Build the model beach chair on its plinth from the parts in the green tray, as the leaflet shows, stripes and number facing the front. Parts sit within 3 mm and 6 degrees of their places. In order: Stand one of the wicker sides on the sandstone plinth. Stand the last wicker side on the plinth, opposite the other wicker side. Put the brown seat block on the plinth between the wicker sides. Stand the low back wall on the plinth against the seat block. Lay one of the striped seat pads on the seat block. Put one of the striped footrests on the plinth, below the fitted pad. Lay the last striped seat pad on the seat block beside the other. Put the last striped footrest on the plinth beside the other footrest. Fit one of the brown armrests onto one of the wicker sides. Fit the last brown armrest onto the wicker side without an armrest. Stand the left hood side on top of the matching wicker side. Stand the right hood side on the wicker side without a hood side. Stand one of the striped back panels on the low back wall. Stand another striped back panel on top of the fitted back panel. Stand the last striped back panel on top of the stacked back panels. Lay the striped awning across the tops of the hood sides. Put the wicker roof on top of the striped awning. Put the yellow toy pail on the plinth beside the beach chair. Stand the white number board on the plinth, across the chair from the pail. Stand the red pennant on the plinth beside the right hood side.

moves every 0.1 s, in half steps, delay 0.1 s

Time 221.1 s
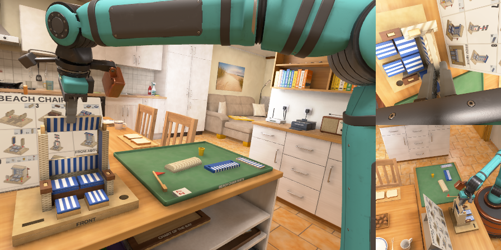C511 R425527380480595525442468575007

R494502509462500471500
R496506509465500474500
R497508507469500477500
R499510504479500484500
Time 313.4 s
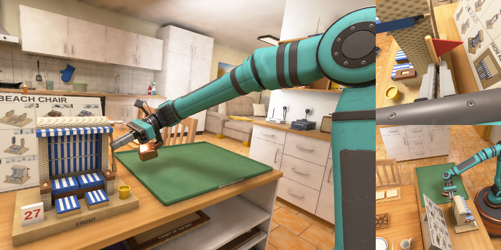C511 R445551401429544445438498579006

R502502500498502498500
R502498500
hold
hold
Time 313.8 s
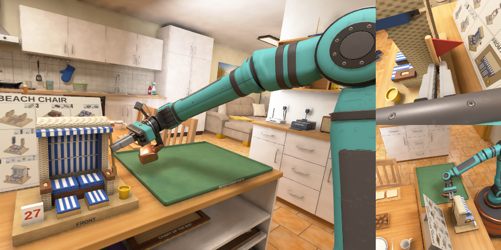C511 R445552401429544445439500579006

R500490498497502507500
R499486496492502512500
R499492496490504514500
R499500496490502512500
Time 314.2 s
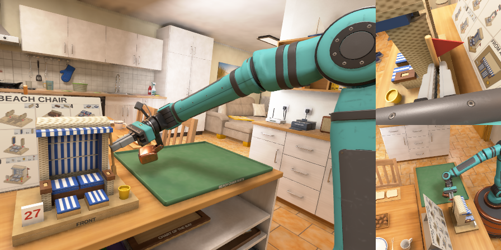C511 R444551401427540445440500580006

R500506498494502509500
hold
hold
hold
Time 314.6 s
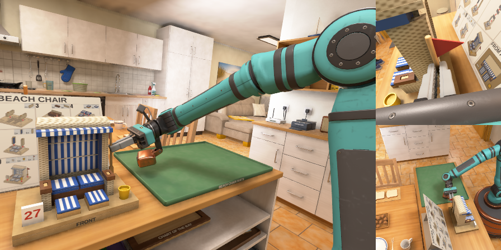C511 R444552401424534444441500581007

hold
R504500497500498500500
R504504497500496500500
R504508497500494500500
R502510500
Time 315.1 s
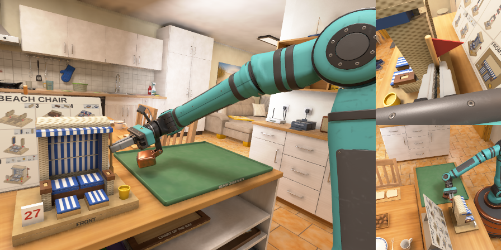C511 R444552400425534444440500580007

R502510500
R502512500
R502512498
R502516498500500500500
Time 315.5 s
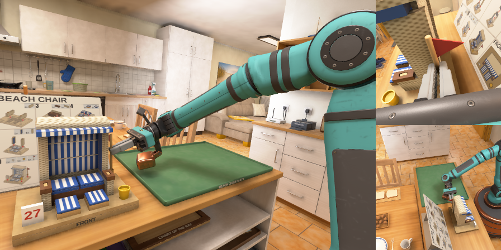C511 R444554401426534442439500579007

R500520498
hold
R500498500500500498500
hold
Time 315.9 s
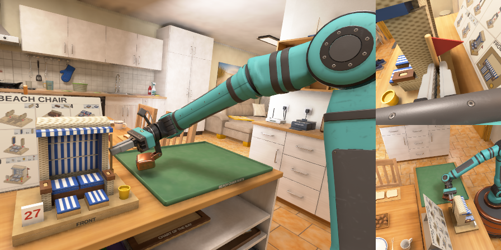C511 R444554401425532442439499579007

hold
hold
R504494497502500500500
R504496497
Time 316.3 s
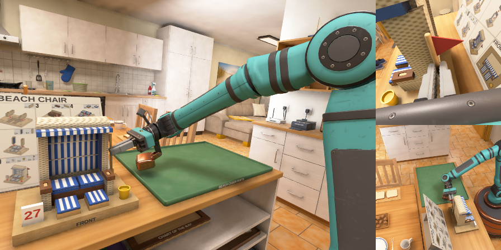C511 R444554401426533442439500579007

hold
R502492498
R502486498
R502484498
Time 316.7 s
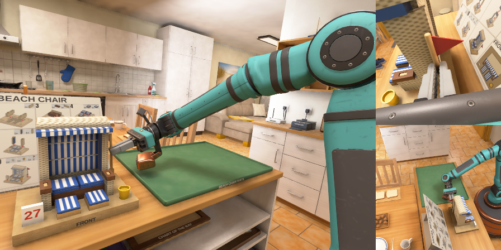C511 R444554401426534442439500579007

R502486500
R502490500
R502492500
hold
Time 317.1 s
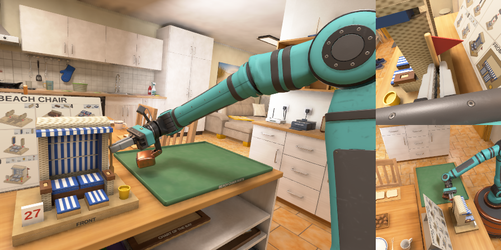C511 R444552401426534442439500579007

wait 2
R504498497
R504500497
R504504497498500502500
R502508500
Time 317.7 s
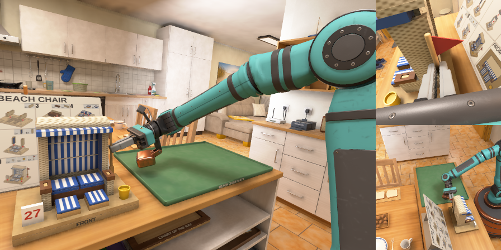C511 R444552400426534442439500579007

R502512500
R502512500
R502512498
R502512498
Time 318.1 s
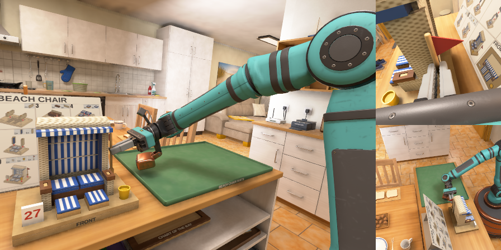C511 R444554401425533442439500579007

R502514498
R502518498
hold
R500498500500500500500
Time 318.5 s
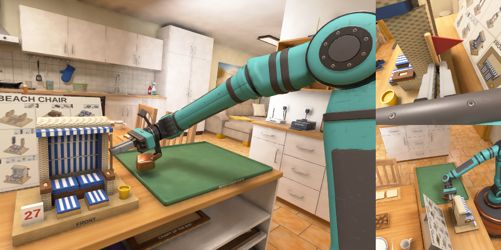C511 R444554400425531442439499579007

R502496500502500498500
hold
hold
hold
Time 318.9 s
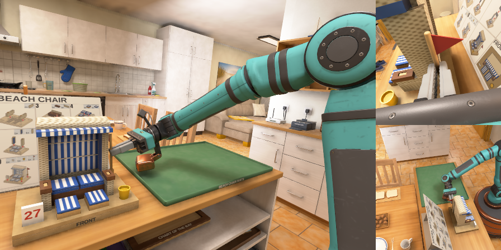C511 R444555401425532442439499579007

R502496498
hold
R502494498
R502490498502500498500
R502486500
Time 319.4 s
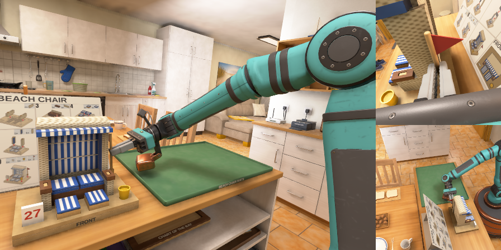C511 R444554401425532442439499579007

R502486500
R502488500
hold
R504492497
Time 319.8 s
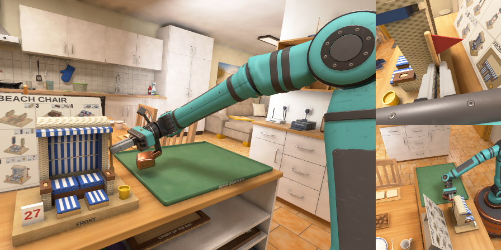C511 R444553401425533442439500579007

hold
hold
hold
R502498500
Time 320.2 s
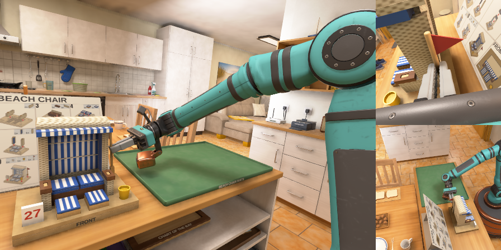C511 R444552400425533442439500579007

R502500500498502502500
R500504500
R500506500
R500510500
R502510500
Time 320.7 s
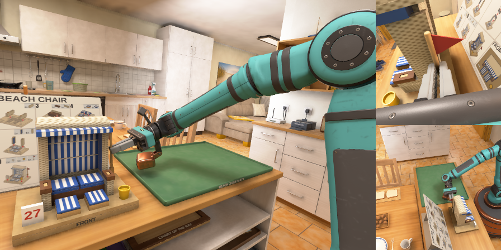C511 R444553401425532443439500579007

R502512500
R502512500
R502514500
R502520498
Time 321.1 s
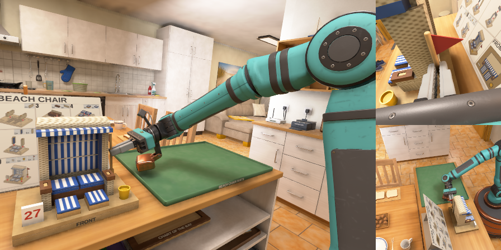C511 R444555401424531442439499579007

hold
R500498500500500500500
R500494500502500498500
hold
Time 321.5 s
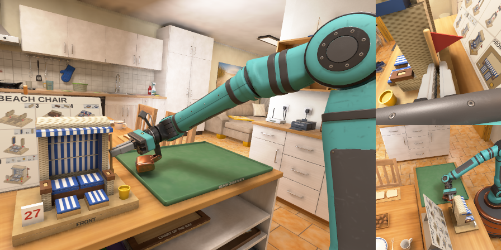C511 R444555401424530442439500579007

hold
hold
R504496497
hold
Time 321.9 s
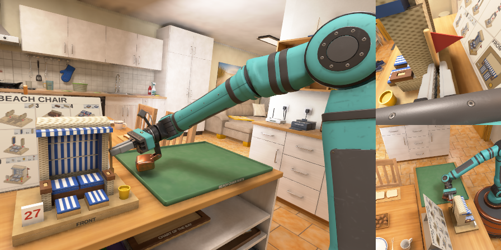C511 R444555401424531443439499580007

R504494497
R504490497
R504488497502500500500
R504486497
hold
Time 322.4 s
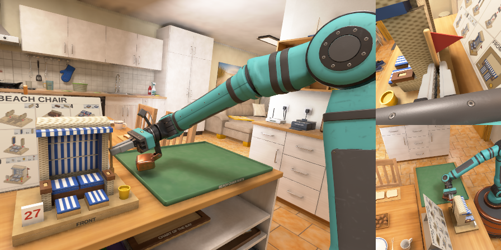C511 R444554401424532443439499579007

R502490498500500500500
hold
hold
hold
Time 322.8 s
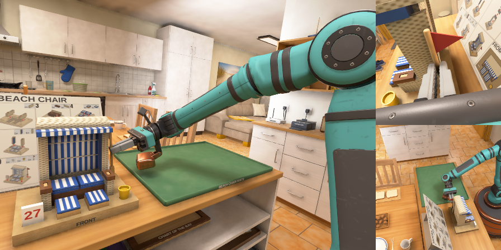C511 R444553401424532443439499579007

R502486500
R504476499504498501500
R508470500518494507500
R513474502533486512500
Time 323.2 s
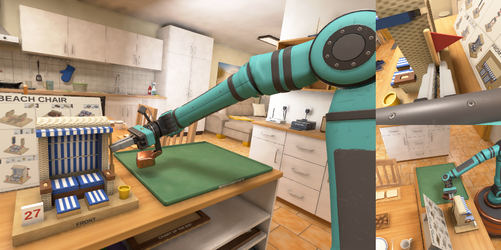C511 R444551401425533443439497579007

R519482503553476521500
R523490506568466526500
R528496507579456532500
R532500508584450533500
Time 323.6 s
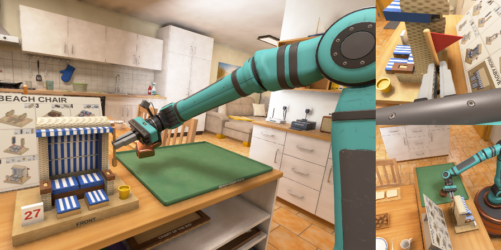C511 R447549402429542443430464561007

R534504508584444535500
R534506508584440535500
R534508508582436533500
R532508508580432534500
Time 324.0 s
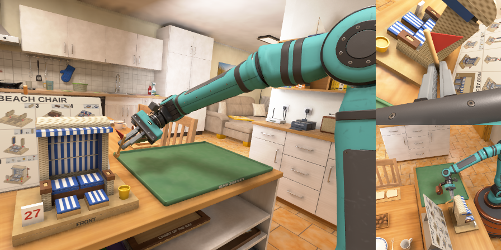C511 R452550403438556445428431512007

R534510508577428532500
R534510510573424533500
R534512510571422531500
R534512510567418530500
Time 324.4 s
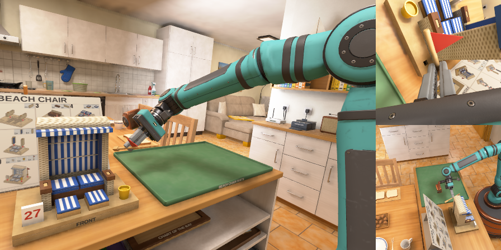C511 R458552405449568448449427455007

R534512510562416529500
R534514510560412527500
R536516509556410528500
R536516509554406526500
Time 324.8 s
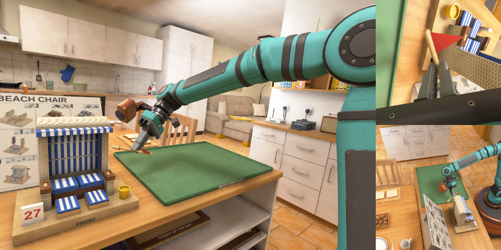C511 R463555407461579452492445417007

R536516509550404525500
R534516510545402522500
R534518510541400521500
R534520510536398520500
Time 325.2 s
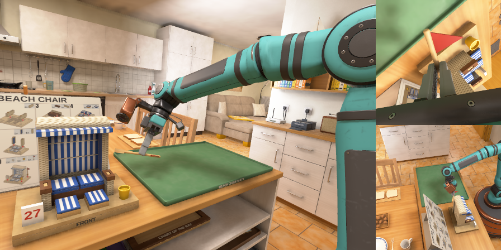C511 R468558408475587456545471416007

R536522509532396518500
R536524509528396517500
R537526511523394516500
R537528511519394515500
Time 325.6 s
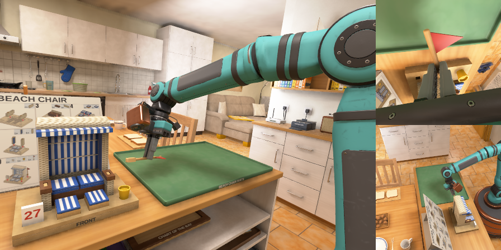C511 R474562410490592462587490452007

R534532510514392512500
R534536510512394510500
R532540508508402509500
R530544509505414507500
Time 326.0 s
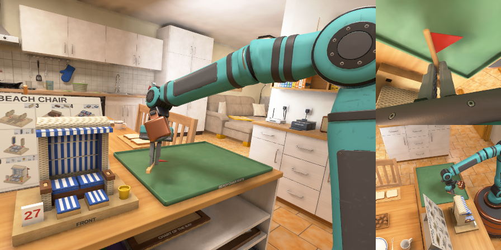C511 R479568412505594467600498509007

R523550506501432504500
R517554503500450502500
R511550502
R506540501500486500500
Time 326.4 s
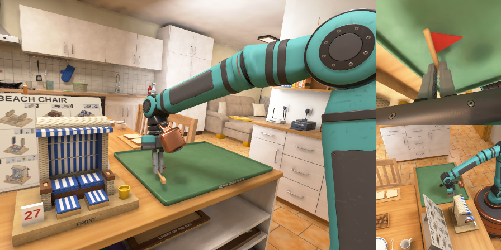C511 R482577413513595470592500540007

R504524499
hold
hold
hold
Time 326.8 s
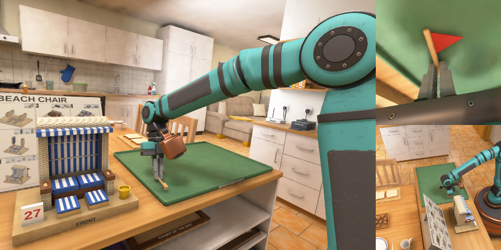C511 R482580413514595471591500542007

R502500498500500500510
R502498498500500500506
hold
R502496500
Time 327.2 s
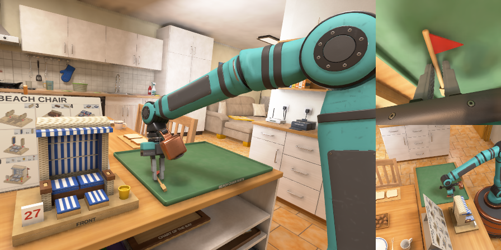C511 R482580413514595471591499542013

R502494500
R502484500
R502470500
R502452500498500498500
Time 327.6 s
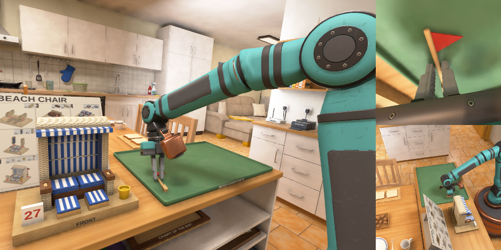C511 R482579413514595471591499542013

R502440502493500497500
R499446504487500494500
R497462507480502492505
R497486507480502492500
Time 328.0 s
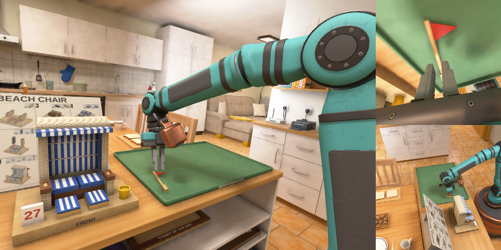C511 R482570414516592465591500542018

R499502506485502495500
R501506504491500498500
R502504500496500499500
hold
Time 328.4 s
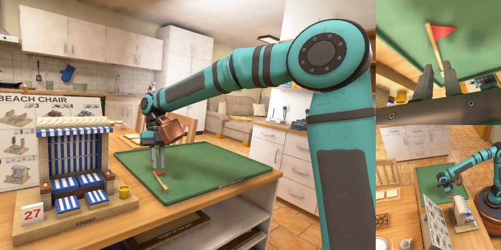C511 R481571415519589459591500541018

hold
hold
hold
R502508498
R504518497
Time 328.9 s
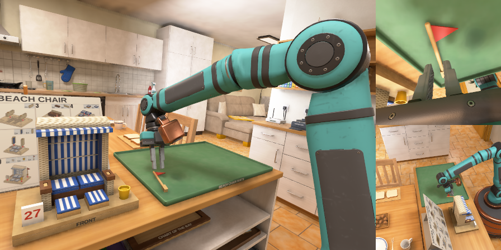C511 R481572415519589459591500541018

R504532497
R504540497
R504536499
R502528500
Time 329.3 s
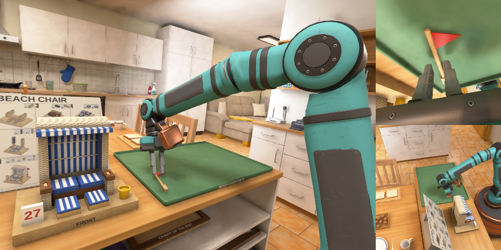C511 R482578415519589459591500541018

R502516500
R502506498500500500483
R502502498
hold
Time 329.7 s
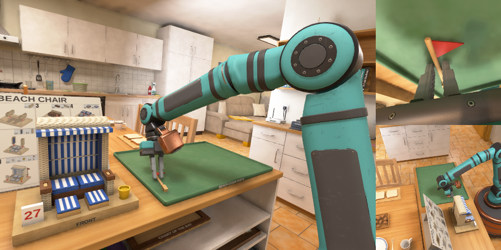C511 R482580415519589459591500541007

hold
R502496500
R502482500
R502466498500502500500
R497446496502516498500
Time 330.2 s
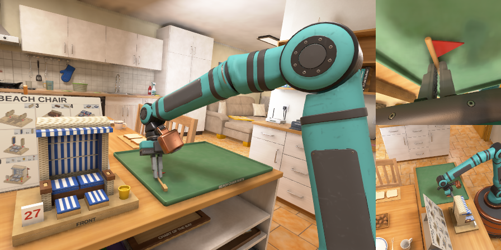C511 R482578415519589459591500541006

R491434494505534493500
R484434491506560489500
R478438490505580485500
R473444487505596481500
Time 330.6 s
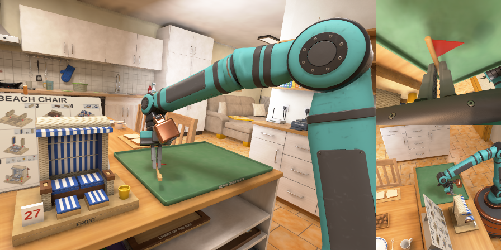C511 R479568414512590457599493515006

R469452488500602478500
R469458486498606476500
R467464486493608475500
R469466486489608474500
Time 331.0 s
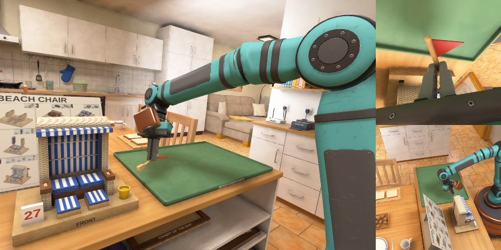C511 R474562412499589454589480459006

R469468486485608474500
R469472488481606473500
R467474488476606472500
R467476488470604471500
